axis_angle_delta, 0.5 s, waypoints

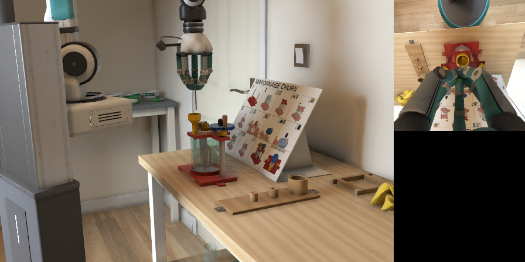R 326 -196 1137, 0 -1 -100, 98 21 0, 9, tips 0 -13 147, 13 -4 147, 8 10 146, -7 10 147, -11 -4 147. Base. Camera -539 -1160 1285, 65 73 -22, 74 -67 -3

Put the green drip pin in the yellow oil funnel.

position: 0.3 1.0 -3.7; rotation: 0.19 0.01 0.98 2.1; gripper: 0.0; thumb: 0.0 0.9 -0.5; index: -1.3 0.4 -0.8; middle: -0.7 -0.9 -0.7; ring: 0.9 -1.2 -0.8; little: 1.2 0.5 -0.8
base: 0.0 0.0 0.0
